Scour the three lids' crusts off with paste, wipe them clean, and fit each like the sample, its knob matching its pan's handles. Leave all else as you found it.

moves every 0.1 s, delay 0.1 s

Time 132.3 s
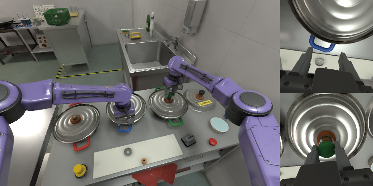C544 R545634383500600500598500521038e579571306 L480641334500600501598500519064e412554297

R500503499500574500500 L505534439e499503501
R499503499500574500500 L504538450e505511505
R499502499500574501500 L503539462
R499502500500574501500 L502529478
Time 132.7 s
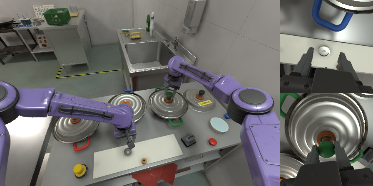C544 R545635383500600501584500445038e578569306 L482651315500600501598500519060e412555297

R499502500500574501500e496493501 L501517489
R499502500500574501500
R499502500500572501500
R499501500500560501500
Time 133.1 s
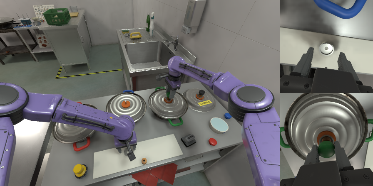C544 R545634383500600500520500402038e576566306 L482659310500600500598500519060e413557298

R500500500500545500500 L500500500
R500500500500527500500
hold
hold
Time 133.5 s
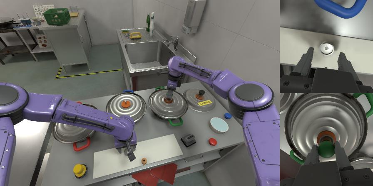C544 R545635383500600500465500406038e575563306 L482659309500600500598500519060e413557298

hold
hold
R499500500500499500516 L500511500
L500522500
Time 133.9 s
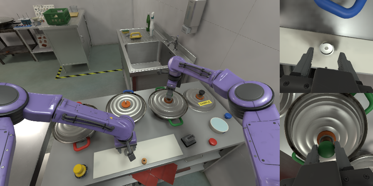C544 R545635383500600500461500408038e575563306 L482659309500600500598500519060e413557298

R499500500500498500500 L500527500
R500500500500497500500 L500524501
R500500500500492500500 L500516500
R501500500500484500500e504505500 L500509500500500499460e500509501
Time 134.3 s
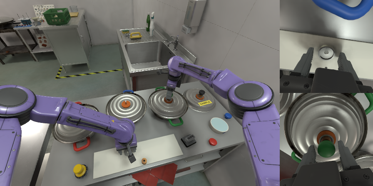C544 R545635383500600500463500407054e575563306 L482665309500600500598500519060e415561300

R500500500500465500500 L500504500500500499460e497505500
R500500500500447500500 L500501500500500500460e497504500
R500500500500433500500 L500500500500500500490e499502500
R500500500500426500500 L500497501500500500490
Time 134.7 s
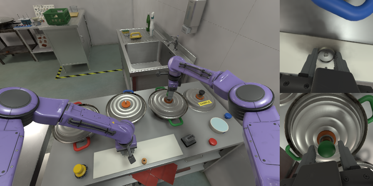C544 R545634383500600500491500400054e576564306 L482667310500600500598500519041e415563300

R501499500500424500500 L500483504500500500490
R500500499500423500500e504510501 L499465509
R500499499500423500500 L498450522
R500500499500423500500 L496445536e489478490
